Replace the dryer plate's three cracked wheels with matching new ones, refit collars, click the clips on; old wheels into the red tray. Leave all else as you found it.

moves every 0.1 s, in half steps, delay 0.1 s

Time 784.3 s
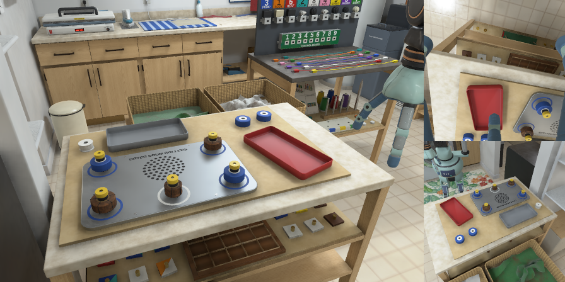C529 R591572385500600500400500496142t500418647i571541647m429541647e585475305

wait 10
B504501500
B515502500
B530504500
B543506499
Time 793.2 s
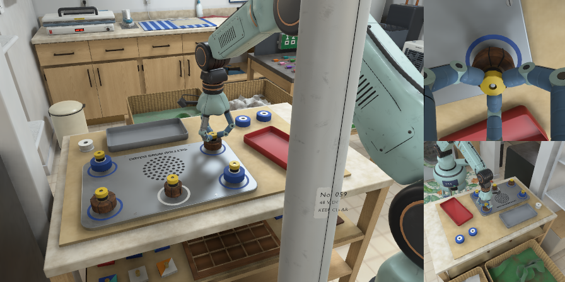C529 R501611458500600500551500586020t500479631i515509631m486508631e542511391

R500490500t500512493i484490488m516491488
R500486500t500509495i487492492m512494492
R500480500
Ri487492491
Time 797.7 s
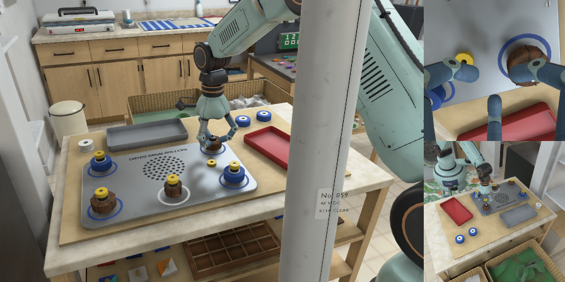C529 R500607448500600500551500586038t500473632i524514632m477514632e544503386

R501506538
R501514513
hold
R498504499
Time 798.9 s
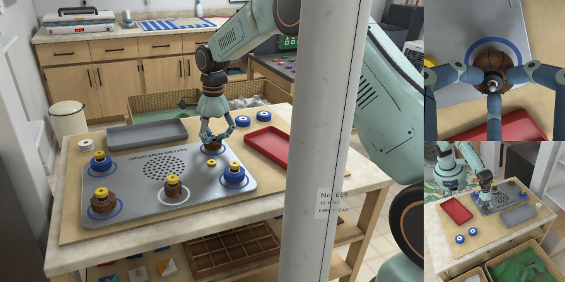C529 R501613458500600500551500586027t500479632i519511633m482511633e542511392

Rt500498500i496498500m504498500
Ri496498500m504498500
Rt500501500i499500500m501499500
Rt500504499i497499498m503498498
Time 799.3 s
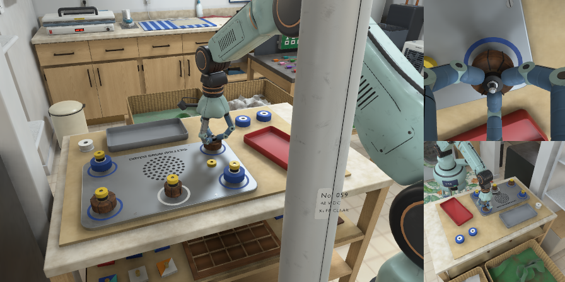C529 R501613458500600501551500586021t500478632i515508632m485508632e542512392

Rt500506498i494497496m506497496
R500498500t500505497i493496495m507496495
R500478500
R497460497m506497496
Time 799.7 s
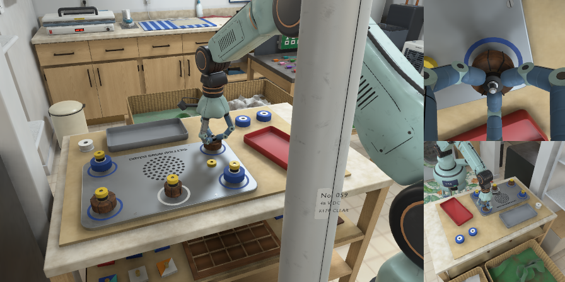C529 R501613458500600500551500586019t500480632i514508632m486508632e542512392

R481466483t500504498
R461484468
R448518458
R445546455
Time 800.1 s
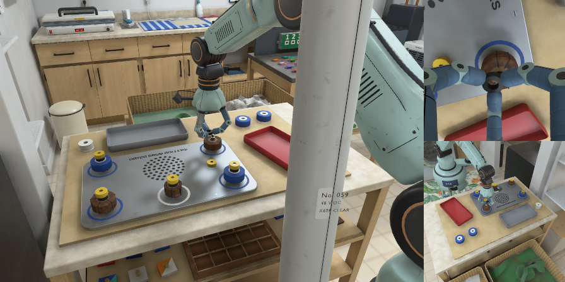C529 R496607454500600501551500586019t500481632i514508632m486508631e541508388

R457554464
R472550475
R486542487
R495530496
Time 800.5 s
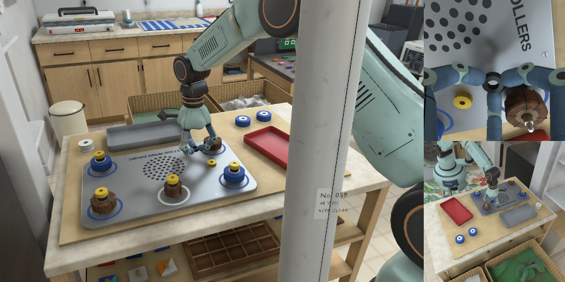C529 R487617446500600500551500586019t500481632i514508632m486508631e535512388

R500516500
hold
hold
Rt500502499i497498498m503499498
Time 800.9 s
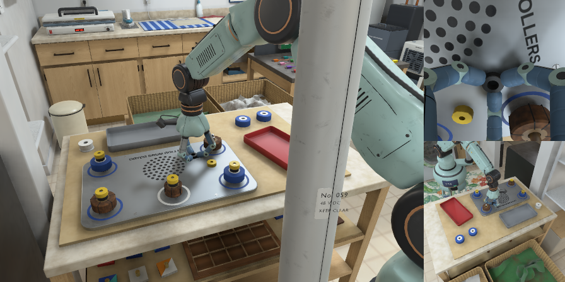C529 R486621445500600500551500586019t500481632i514508632m486508631e534513389

Rt500501500i499500500m501500500
R500500500t500498500i502501500m498501500
Rt500496500i504502500m496502500
R500500500t500489501i510506500m489506500
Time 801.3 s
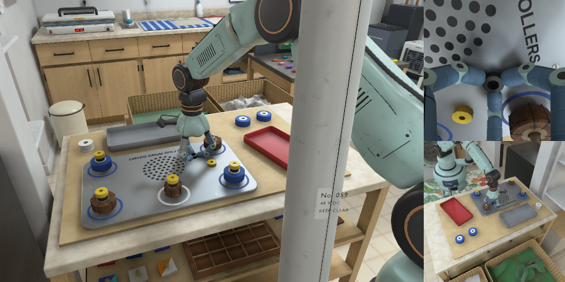C529 R486621445500600500551500586021t500480632i515509632m485509632e534513389

R500498500t500485506i521512512m479512512
R500488500t500476514i519511515m480511515
R502476501t500478513i518510514m482510514
R511462509t500493507i516509509m484509509
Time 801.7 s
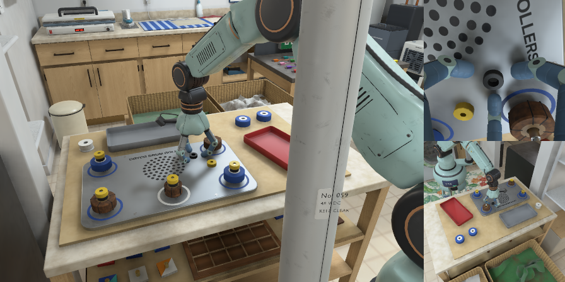C529 R486619445500600501551500586052t500462640i528516640m473516640e534512388

R522446520t500502502i512507504m488507504
R540442534t500505500i501501500m499500500
R555458545t500503499i496498498m504498498
R554486547t500500499i495497498m505497498
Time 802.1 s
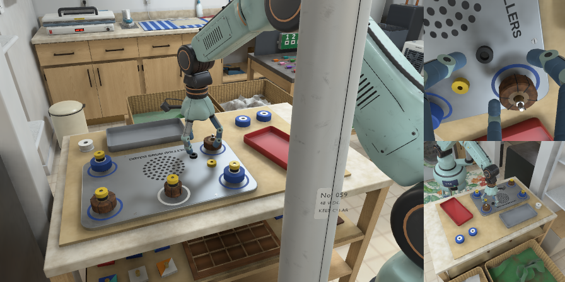C529 R491609450500600501551500586080t500456647i543525649m457525648e539508387

R543508538t500499500
R524518521
R508518506
R500510500500500500500
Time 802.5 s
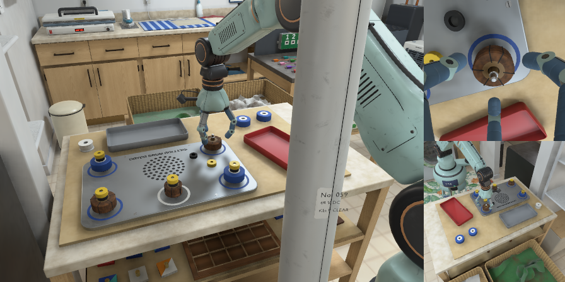C529 R501609458500600500551500586073t500456646i539522647m461522647e543510391

hold
hold
R500514500t500505496i496498495m504498495
R499528502t500506494
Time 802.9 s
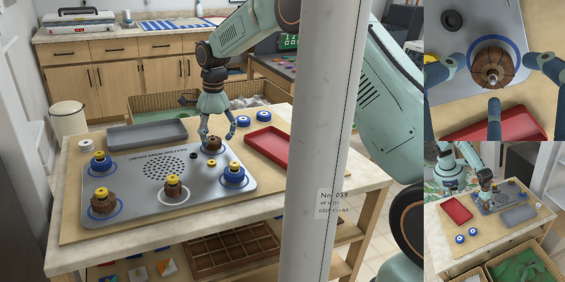C529 R501610458500600500551500586073t500456646i539522647m462522647e543510391

R499528502t500505494i496498494m504498494
R500520500t500504494i496498494m504498494
R501510498t500504495i496498494m504498494
Ri496498494m504498494
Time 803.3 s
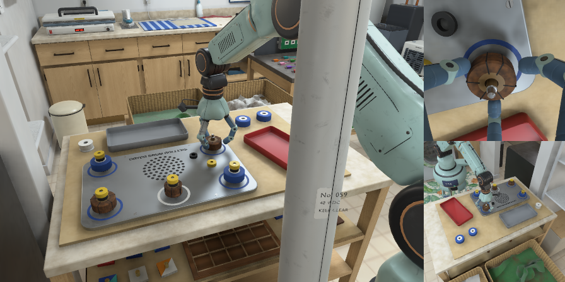C529 R501615458500600500551500586059t500463639i533519639m468519639e542513392

R500500500t500501500i496497495m504497495
Rt500497504i496497497m504497497
Rt500500502i498499500m502499500
Rt500506499i493497498m507496498
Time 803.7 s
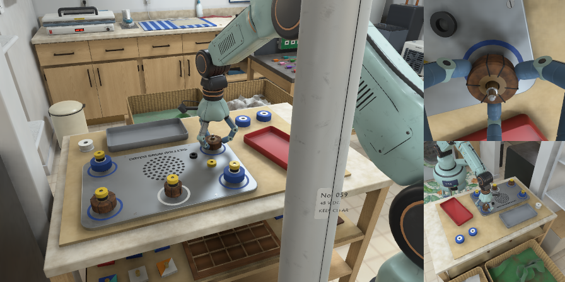C529 R501616458500600500551500586053t500463638i529516633m471516633e542513393

Rt500511497i489494496m511494496
R500496500t500510497i488494495m512493495
R500480500
R500460500
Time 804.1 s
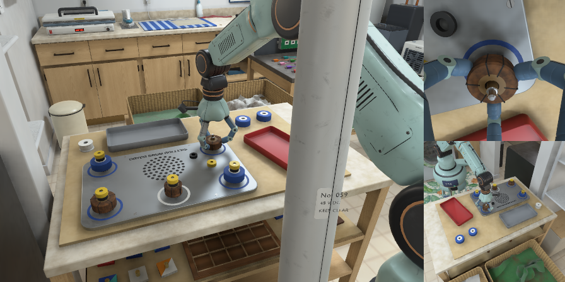C529 R501615458500600500551500586050t500465639i527516634m472516634e542513392

R498444499m511494495
R502440501500502500500
R517440505500506500500
R540448508500510500500
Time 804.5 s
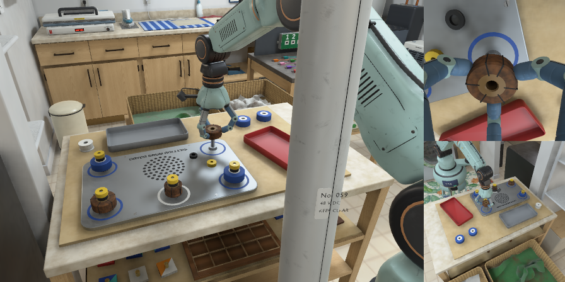C529 R501604458500600500551500586049t500465639i527515633m472515634e543508390

R568464514500514500500
R588482518498516499500
R594500518498516499500
R596510519500516500500
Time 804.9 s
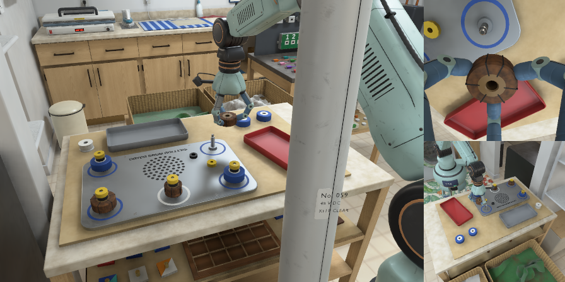C529 R514597460499600500559500580049t500465639i527515633m472515634e551503388

R597518517501516498500
R592524518501516498500
R590534519500516500500
R584540516500514500500
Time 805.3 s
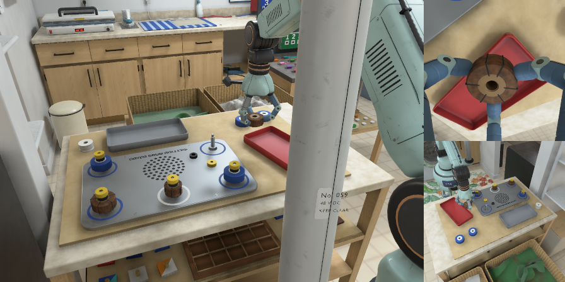C529 R535600465500600500569500572049t500465639i527515633m472515634e560501389

R563544511501512498500
R541546506501512498500
R518532503
R506516502
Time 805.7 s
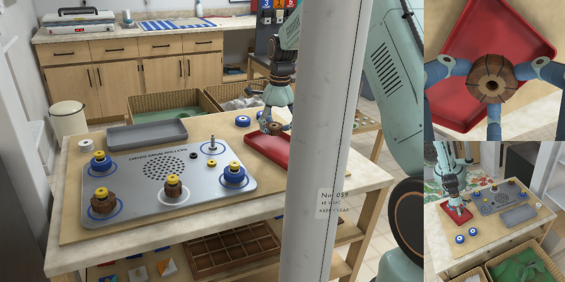C529 R550610467500600500576500565049t500465639i527515633m472515634e565504393

R500508500
hold
hold
hold
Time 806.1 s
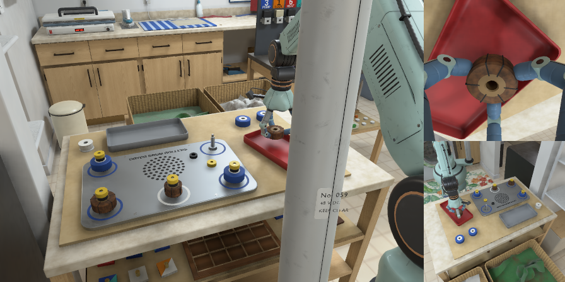C529 R551612468500600500576500565049t500465639i527515633m472515634e565505394

R499506502
R498516506
R498524504
R499526502
R500522500i490493496m512495495
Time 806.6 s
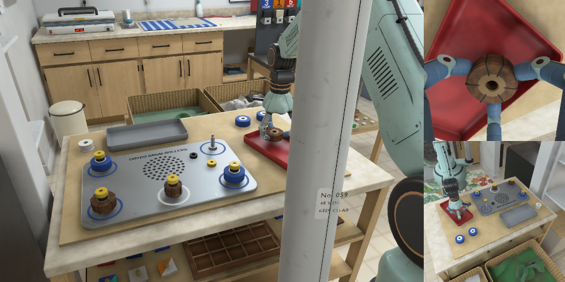C529 R550616468500600500576500565049t500465639i527515633m472515634e565507396

R500516500
R500508500
hold
hold
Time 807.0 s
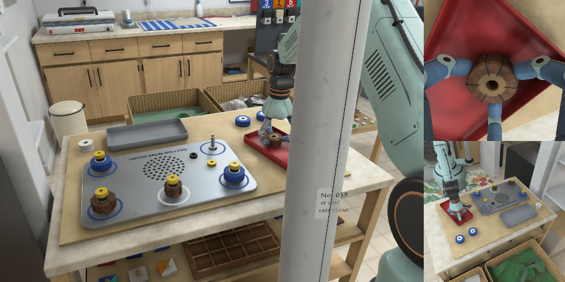C529 R550619468500600500576500565049t500465639i528515634m473516634e565509397

R500502500t500508497i491496497m508496497
Rt500503500i497498499m503498499
R500502500t500499501i501500501m499500501
Rt500496504i503501504m498501504
Rt500494505i504502506m496502506
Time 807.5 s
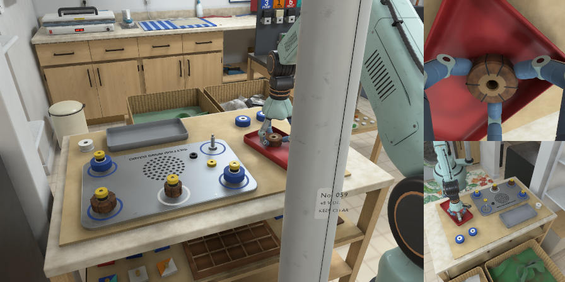C529 R550620468500600500576500565051t500464640i529515634m472516634e565509397

R500496500t500489507i513508512m486508512
R500472500t500492504i510507509m488507509
R498450504m493504505
R485444524506498502500
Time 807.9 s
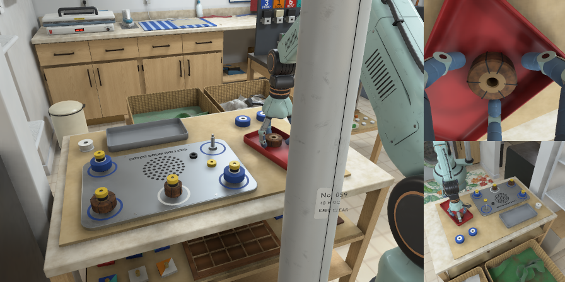C529 R550617468500600500576500565077t500453647i540522646m460523646e565508396

R471454548510496502500i500501500
R460466568512496503500
R455476581514496504500
R453486584514496504500
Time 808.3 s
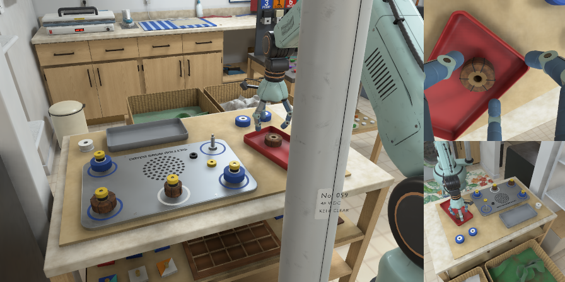C529 R545607478498600507575497566080t500452647i541524647m459524647e563509397

R450492587514496504500
R451500585514496502500
R451508584516496503500
R459522572516494504500
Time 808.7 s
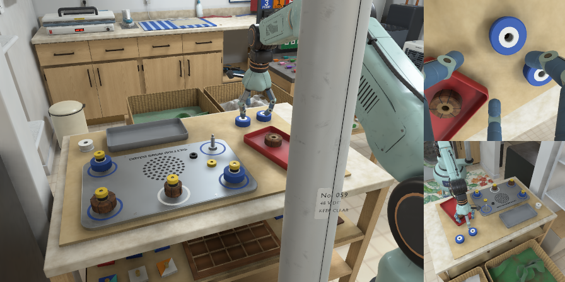C529 R534604497496599516573492568080t500452647i541524647m459524647e558524405

R468532556514496504500
R482528532
R495522511
hold
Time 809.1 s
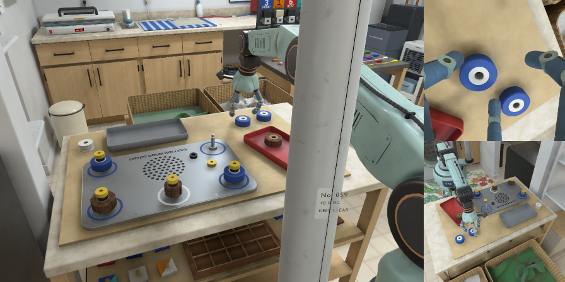C529 R527610509494597524571488569080t500452647i541524647m459524647e554541411

R500504500502498501500
hold
hold
R501510498
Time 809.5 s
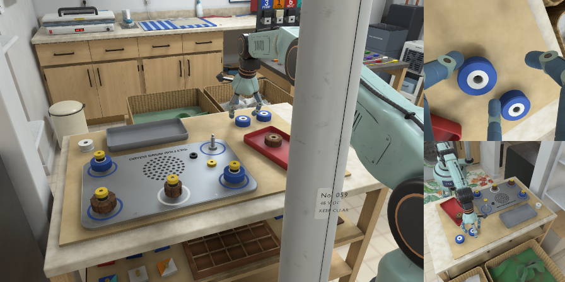C529 R527611509493597525571487569080t500452647i541524647m459524647e554541410

R502522496
R501524498
R500520500
R500516500
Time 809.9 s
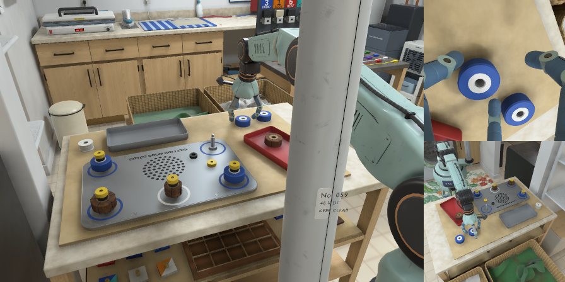C529 R527615509493597525571487569080t500452647i541524647m459524647e554541411

R500512500
hold
R500502500
hold
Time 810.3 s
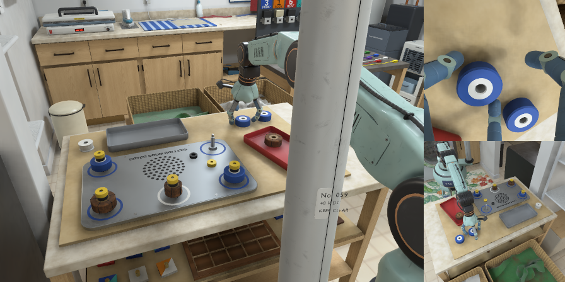C529 R527617509493597525571487569080t500452647i541524647m459524647e554542411

hold
R500502500t500506498i495497497m505497497
Rt500511492i490494490m510494490
R500502500t500512489i490494489m510494489
Rt500511489i490494490m510494490
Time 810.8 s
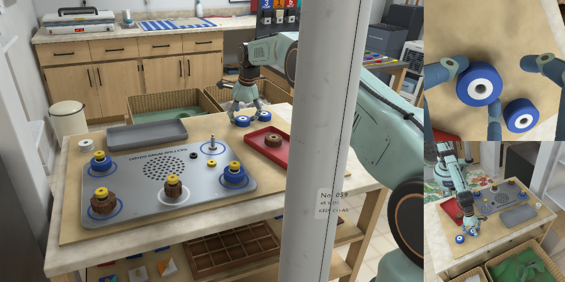C529 R527618509493597525571487569062t500461642i533519640m466520641e554542411

Rt500509497i498499501m503497501
Rt500507502i494496502m509492501
Rt500509502i489494499m516487497
Rt500510499i488493496m518485493
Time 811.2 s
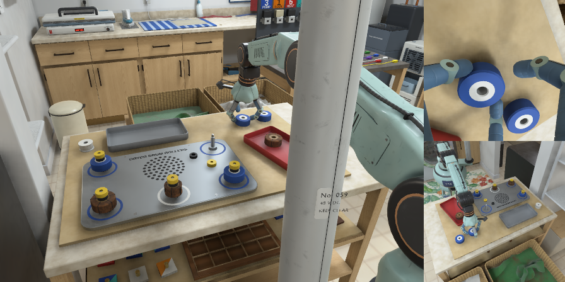C529 R527618509493597525571487569054t500464640i526515638m469521640e554542411

Rt500514494i491495494m515485491
Rt500518488i493496490m514484485
Rt500519486i496498492m511483486
R500496500t500517488i499499496m510482488
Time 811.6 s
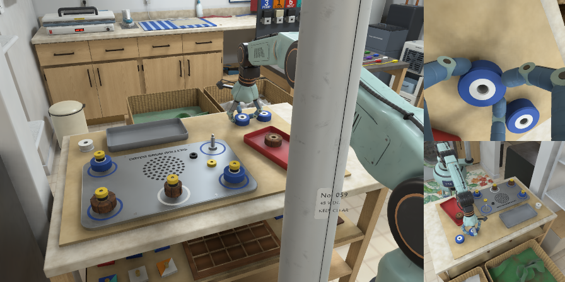C529 R527618509493597525571487569043t500463639i515509629m474522636e554542411

R500480500t500516491i500499499m511481490
R500462496
R490454478498498499500
R476450459494494498500m510480491
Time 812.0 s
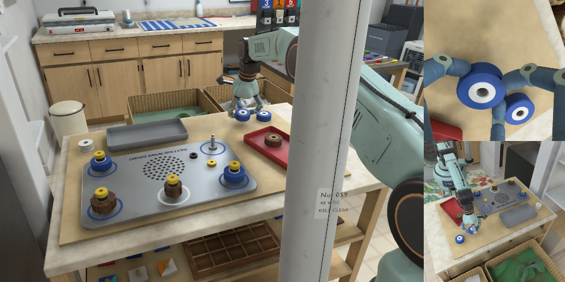C529 R526612508493597525571487569044t500463636i515509627m473522635e554540410

R462456440493492497500
R453462426493492497500
R450466418493494497500
R450470418494494498500t500516493m509479491
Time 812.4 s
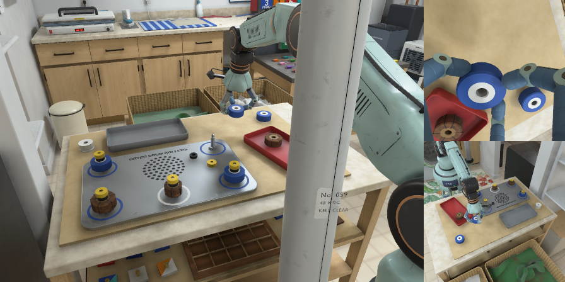C529 R518603494494598520567489574044t500463636i515509627m473522635e551524403

R450478418494492498500
R449480415492492499500i501501500
R449486415490492498500i500499500
R452494419493492497500
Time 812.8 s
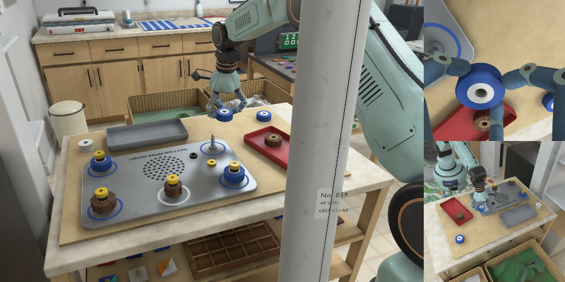C529 R507598476494599516562491578045t500463636i515509627m471521635e548510393

R459506433493492497500
R469516450492494499500
R483522473
R496518494498498499500t500515494i501501501m511481492
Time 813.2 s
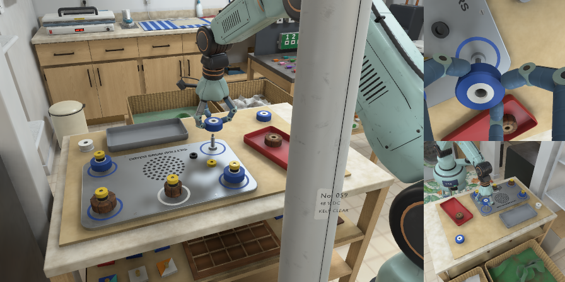C529 R499601462495599511558494581044t500463636i515508627m470521635e545505388

R500510500m511482492
hold
hold
hold
R500502500498500499500
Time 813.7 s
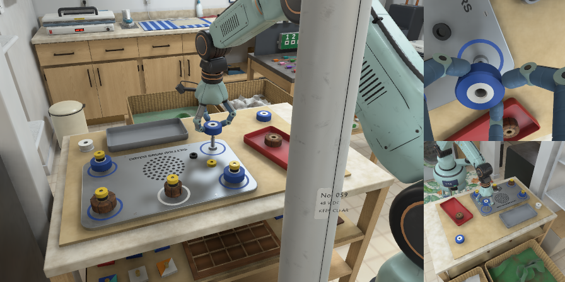C529 R498603462496599510558494582045t500462636i516509628m470520635e544506388

R500506500496500498500
R500508500497500497500
R500508500
R500506500
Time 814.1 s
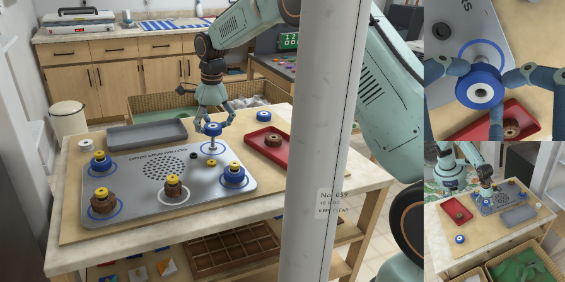C529 R498604462497600509557495582045t500462636i516509628m470520635e543507389

R500506500
R500506500
R500506500
R500508500
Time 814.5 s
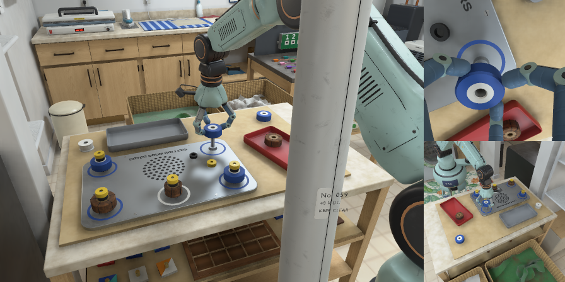C529 R498605462497600509557495582045t500462636i516509628m470520635e543508389

R500508500
R500508500
R500510500
R500510500
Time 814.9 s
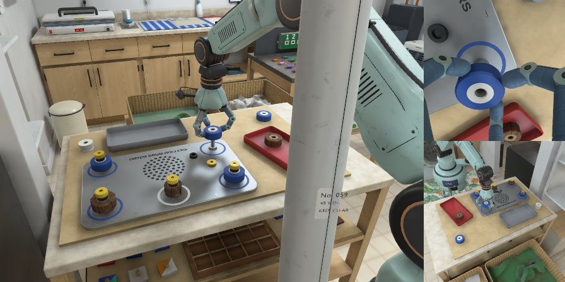C529 R498607462497600509557495582045t500462636i516509628m470520635e543509390

R500510500
R500510500
R500510500
R500510500
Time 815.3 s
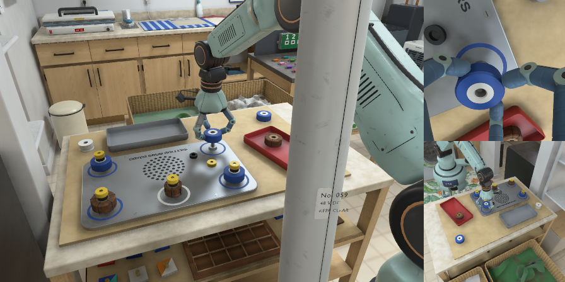C529 R498610462497600508557495582045t500462636i516509628m470520635e542510390

R500510500
R500508500
R500508500
R500510500
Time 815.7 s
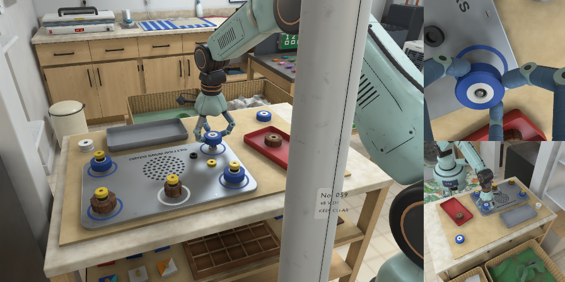C529 R498612462497600509557495582045t500462636i516509628m470520635e542510391

R500510500
R500510500m510482493
R500510500
R500510500
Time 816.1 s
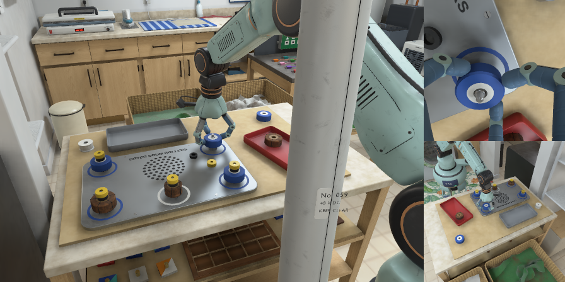C529 R498614462497600509557495582045t500462636i516509628m470520635e542511391

R500508500
R500506500
hold
hold
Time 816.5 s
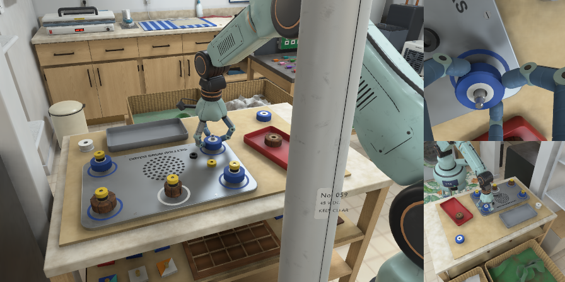C529 R498616462497600509557495582045t500462636i516509628m470520635e541512392

hold
R500498500t500508497m507493497
Rt500501500m501500500
R500498500t500497503i502501500m498501503
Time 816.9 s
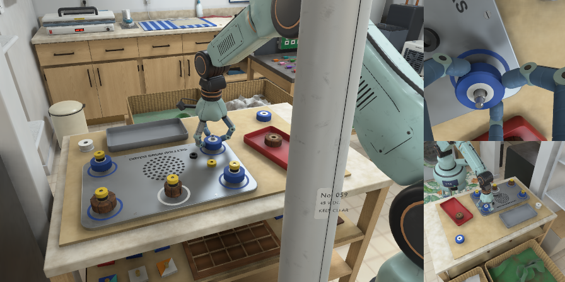C529 R498616462497600509557495582045t500462636i516509628m470521635e542512392

Rt500495505i504502500m496501505
Rt500492508i512507509m491503511
R500498500t500495507i516510515m492502509
R500488500t500501502i514509513m498499503
